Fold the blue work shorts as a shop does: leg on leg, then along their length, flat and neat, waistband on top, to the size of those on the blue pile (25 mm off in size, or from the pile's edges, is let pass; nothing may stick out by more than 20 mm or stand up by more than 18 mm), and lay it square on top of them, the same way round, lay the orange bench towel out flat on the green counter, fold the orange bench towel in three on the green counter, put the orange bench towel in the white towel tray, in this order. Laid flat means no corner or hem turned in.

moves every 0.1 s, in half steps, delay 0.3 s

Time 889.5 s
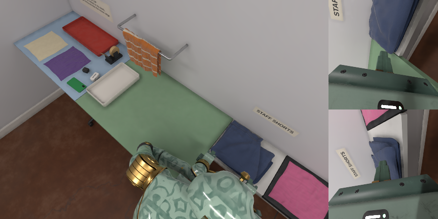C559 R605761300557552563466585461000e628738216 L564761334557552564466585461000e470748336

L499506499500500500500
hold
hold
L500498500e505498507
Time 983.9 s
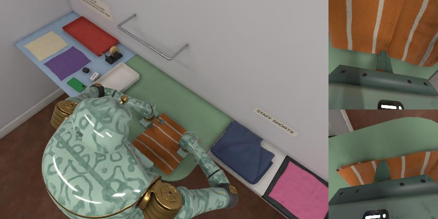C559 R527781341500600501434500425000e559713277 L476781384500600500434500425000e406715405

R497492497500500500530 L498492496500500500530
R494482495 L495482493
R491472489499500499500 L491472489501500501500
R487468485 L485468484
R481474480 L480474477
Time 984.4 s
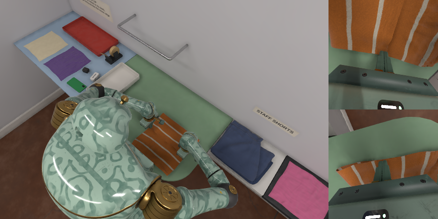C559 R526780341500600501434500425028e559712277 L476780383500600500434500425028e406714406

R473484473 L474484469
R467488465 L469488463500500500500
R463490461 L464490459
R461494457 L461494457
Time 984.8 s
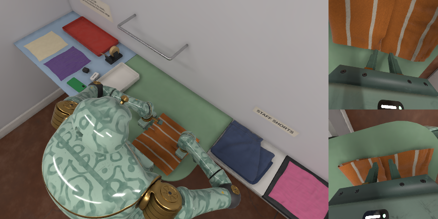C559 R523774337500600500434500425030e561710275 L472774379500600500434500425030e404712407

R460496455 L461496454500500500500
R460496458 L461498454
R461500459 L461500457
R463506461 L464504459
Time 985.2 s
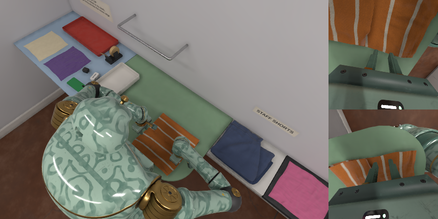C559 R515773329500600500434500425030e561711272 L464773370500600500434500425030e400713406

R466510463 L466510461
R470512467 L469514463
R473514470 L473514467
R479512478 L480512477
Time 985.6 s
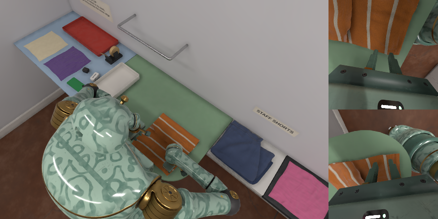C559 R506773320500600500434500425030e559714270 L456773361500600500434500425030e397715404

R487508485 L487508485
L494504492
R499500499
R499500499 L499500499
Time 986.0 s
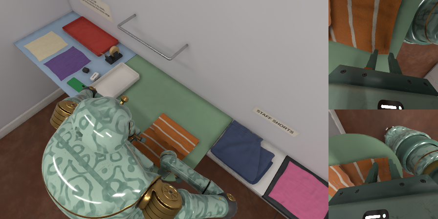C559 R501776314500600500434500425030e557716268 L451776355500600500434500425030e395718402

hold
L500500500
hold
R500500500 L500500500
R501502501 L500502500
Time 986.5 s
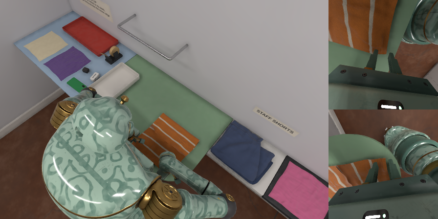C559 R501776314500600500434500425030e557717268 L450776354500600500434500425030e395718402

R501506501 L499506499
R500508500 L499510499
R499510501 L499512499
R500512503 L497512500
R503512503 L497512500
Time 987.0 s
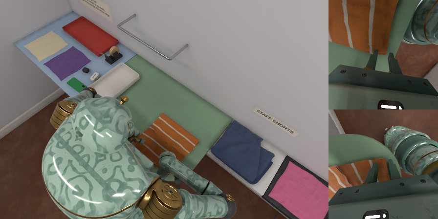C559 R501777314500600500434500425030e557717267 L450777354500600500434500425030e394719401

R501510501 L499512499
R500508503 L499510499
R500506503 L499506499
R500504500
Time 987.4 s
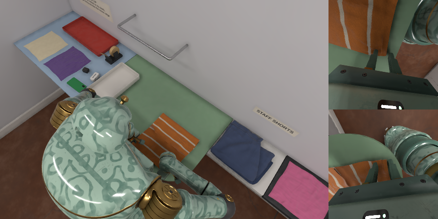C559 R501780315500600500434500425030e556718267 L449780354500600500434500425030e394719400

L500500500
R500500500 L500500500
hold
hold
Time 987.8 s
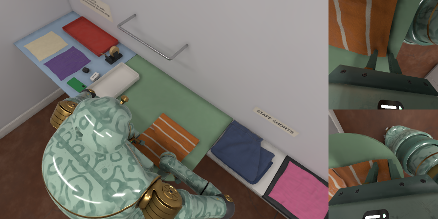C559 R501781315500600500434500425030e556718267 L449782354500600500434500425030e393720400

L500500500
R500502500 L500502500
R500504500 L500504500
R499504499 L499504499
R499506499 L499504499
hold
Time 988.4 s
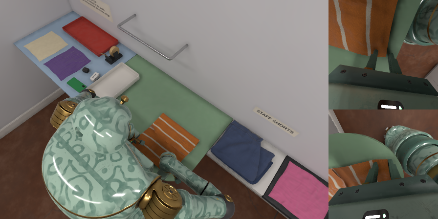C559 R501782315500600500434500425030e556718267 L449782354500600500434500425030e393720400

L500504500
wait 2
R499504499499500501497 L500504500499500501497
hold
L499504499500500500497
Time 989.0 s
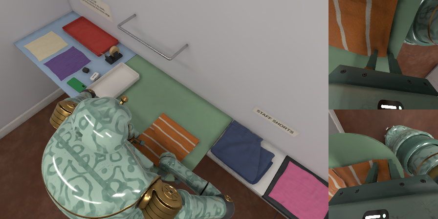C559 R501782315501600501434501425030e556718267 L449782354500600501434501425030e393720400

R499504499499500501497
L499504499499500501497
R500504497499500501497
L499504499499500501497
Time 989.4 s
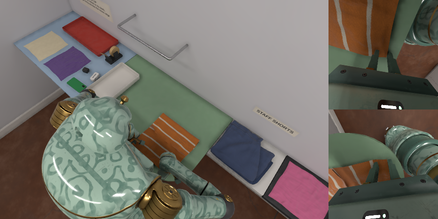C559 R501782315500600501434501425024e556718267 L450782354501600501434501425025e393720400

R499504499497500500497
L499502499500500500497
R498504496499500501497
L499504499501500501497
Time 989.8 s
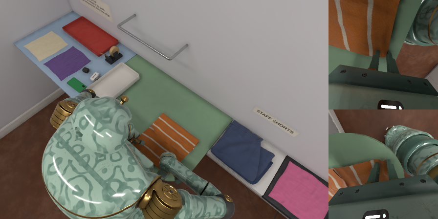C559 R502782315500600500434501425019e556718267 L450782354500600500434500425020e393720400

R499504499499500501497
R499504499 L500504500499500501497
R499504499500500500497
L497504500500500500497
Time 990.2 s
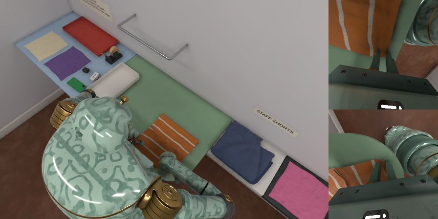C559 R501782315500600500434500425014e556718267 L449782354500600501434501425017e393720400

R500504497499500501497 L497504500500500500497
L500504500499500501497
R499504499499500501497 L500504500499500501497
L500504500500500500497
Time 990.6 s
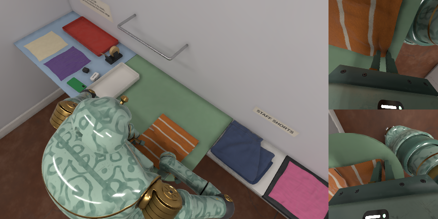C559 R501782315500600500434501425006e556718267 L449782354500600501434501425016e393720400

L500504500500500500497
L500504500500500500497
hold
R499506499500500500506 L500504500500500500497
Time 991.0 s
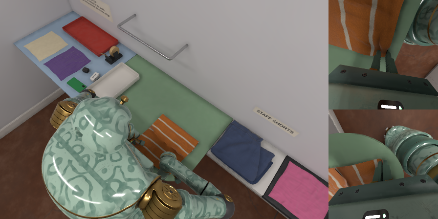C559 R501782315500600500434500425003e556718267 L449782354500600500434501425015e393720400

hold
R499504499 L499502501500500500497
hold
L500504500501500501497
L500504500501500501497
L500504500499500501497
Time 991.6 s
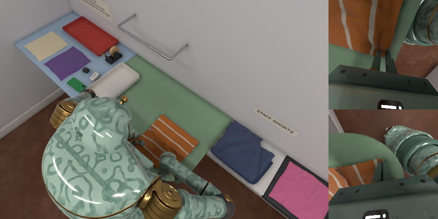C559 R501782315500600500434500425003e556718267 L449782354501600500434501425014e393720400

L500504500499500501497
L500504500500500500497
L500504500500500500497
L499504499500500500497
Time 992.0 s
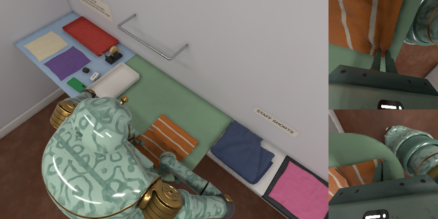C559 R501782315500600500434500425003e556718267 L449782354500600501434500425014e393720400

hold
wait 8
R499504499499500501490 L500504500499500501490
hold
hold
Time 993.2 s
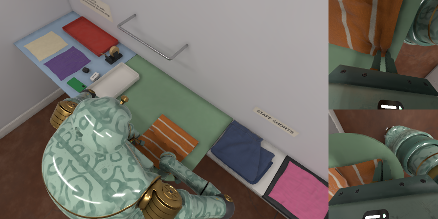C559 R501782315500600500434500425003e556718267 L449782354500600501434501425014e393720400

hold
hold
hold
hold
R501502499 L497502500
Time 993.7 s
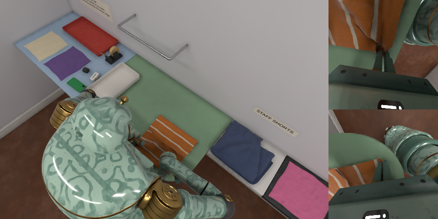C559 R501782315500600500434500425003e556718267 L450782354500600500434500425007e393720400

R501498499 L499496501
R501490501 L500490503499500501500
R503484503 L500484503
R503482503496500502500 L502480504497500503490
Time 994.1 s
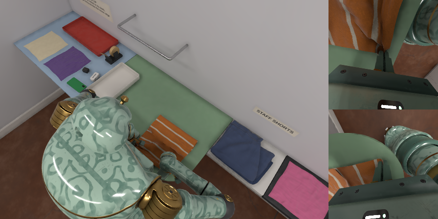C559 R501782315500600500434499425003e556718267 L449782354500600500434500425003e393720400

R506480503 L503478506
R507478507497500503500 L503478508497500503500
R509480508497500503500 L503480508496500504500
R509482508494500503500 L508480510496500504500
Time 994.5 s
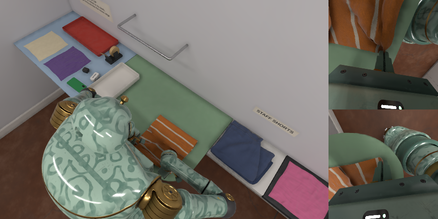C559 R502778316499600498434498425003e557716269 L450778355498600499434498425003e395718402

R509482508494500503500 L509482511497500503500
R509484508 L508484512497500503500
R510486509497500503500 L506486511497500503500
R507490507 L505490510497500503500
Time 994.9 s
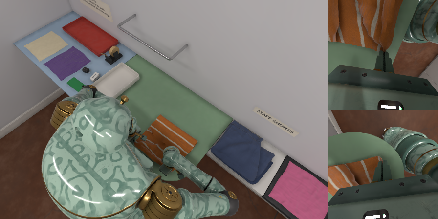C559 R504773318496600495434494425003e559713271 L452773357496600496434494425003e397715405

R507494504 L503494506
R504496501 L500498503
L499500501500500500500
L499500501
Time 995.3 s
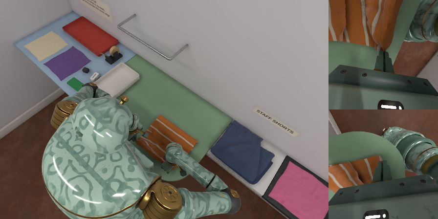C559 R506771319494600494434492425003e561711272 L453771359494600494434491425003e398713406

R501500499497500500500
hold
hold
R501498501 L500496503499500501500
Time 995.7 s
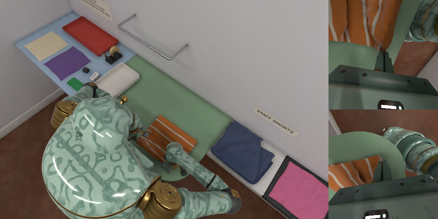C559 R506771319494600494434491425003e561711272 L453771359494600494434491425003e398713406

R506492505499500501500 L503490506
R510484509497500503500 L509486511497500503500
R513480512496500502500 L513480512496500504500
R516476515494500503500 L516476515496500504500
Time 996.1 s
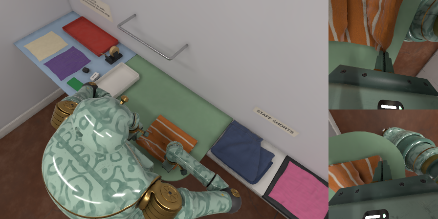C559 R506770320494600493434490425003e561710273 L454770359494600493435491425003e398712407

R516474518493500505500 L518474519496500504500
R518474519493500505500 L521474522495500506500
R519476520496500504500 L521474522493500505500
R521476522495500506500 L521476522493500505500
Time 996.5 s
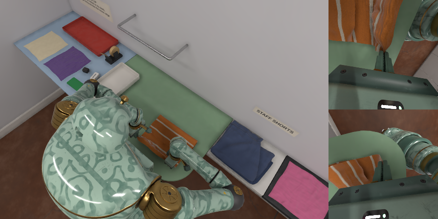C559 R509765324491599489435486426003e563706276 L457765363491599490435486425003e402708409

R518476522493500505500 L519476520495500506500
R520476523493500505500 L521476522495500506500
R522476523495500506500 L521476524493500505500
R522478523493500507500 L521478524492500506500
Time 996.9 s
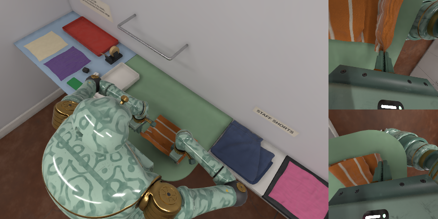C559 R514760328487598485435480426003e565702279 L462760368487598485436480426003e406704412

R521480524492500506500 L521480524493500507500
R522484526492500506500 L521484524493500507500
R524490524493500505500 L521490524492500506500
R522498523495500506500 L522498526493500505500
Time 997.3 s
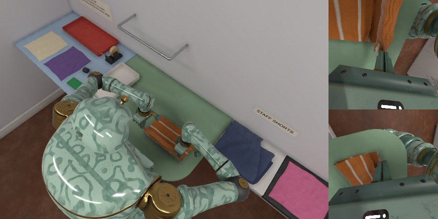C559 R519755334482596479437473428003e566698283 L467755373482596480437473427003e410699414

R522506523495500506500 L521506524495500506500e520506493
R521512524493500505500 L521512524495500506500
R521518524493500505500 L522518523493500505500
R522522523493502505500e485518519 L521522524493500505500
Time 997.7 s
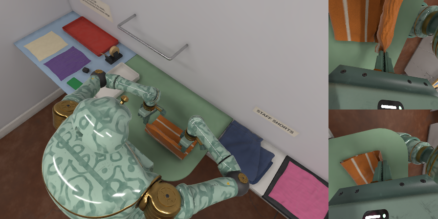C559 R524754339478594475438466429003e566696287 L472754379477594475438466429003e414698414

R522522523495502506500e485518519 L521522524495500506500
R520522523495500506500 L521522524495500506500
R521522522496500504500 L520522523496500504500
R519524520494500503500 L519522520494500503500
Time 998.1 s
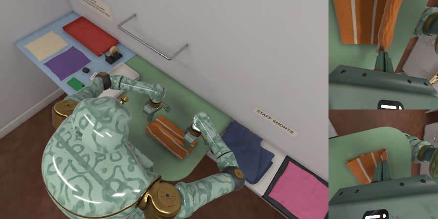C559 R529759344473591470439459432003e563699291 L477759384473591470440459431003e419701412

R519524520494500503500 L519524520494500503500
R519524520496500504500 L518526522496500504500
R518524522496500504500 L517526520496500504500
R517526520496500504500 L518526519496500504500
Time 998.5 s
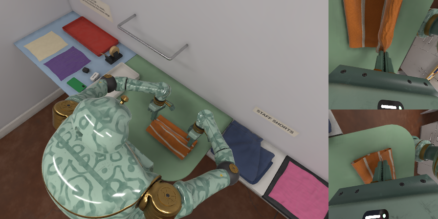C559 R533764349470589465441454434003e559701297 L481764389470589465441454433002e425703409

R517526520494500503500 L518526519496500504500
R518526519494500503500 L518526519496500504500
R518526519497500503500 L516528518496500504500
R515526516497500503500 L515526516496500504500
